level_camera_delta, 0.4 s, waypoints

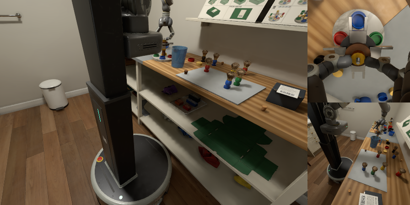R 98 211 1314, 0 100 0, -98 0 20, 23, tips 0 -25 158, 30 110 169, 0 21 160, -30 110 168. Base. Camera 1226, 2 55 84, 100 -3 0

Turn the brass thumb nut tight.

R501500501500585500485t500504498i500493504m500492497r500488507 B500500500
